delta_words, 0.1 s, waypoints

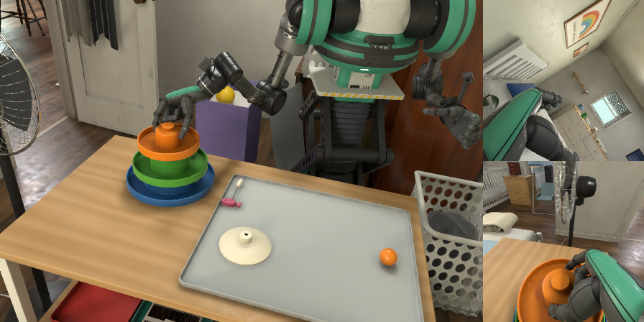R -152 502 912, -21 83 -52, -93 0 38, 39, tips 15 11 125, 15 85 125, 6 45 63, -10 42 56, -22 42 51. L 520 396 853, -85 -17 -50, -51 4 86, 96, tips 15 12 123, 21 -106 124, 4 -106 125, -13 -107 122, -28 -104 102. Base. Camera 655, 4 54 84, 100 -7 0

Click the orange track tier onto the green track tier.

R right 4 down 2 near 1 tipleft 2 close 15t504544487i505455487m500499501r500500500l501499500 B500500500
